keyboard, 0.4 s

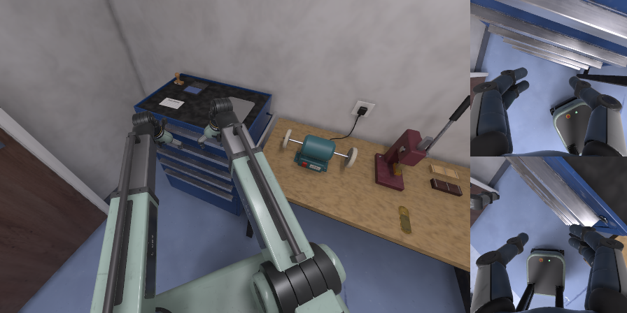R -100 579 579, -23 93 27, 91 11 39, 64, tips 0 -41 146, 12 40 147, -12 40 147. L -298 633 618, 7 92 39, 99 0 -17, 65, tips 0 42 146, 12 -41 146, -12 -40 147. Camera 1583, 0 75 66, 100 0 0

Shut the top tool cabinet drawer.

esc
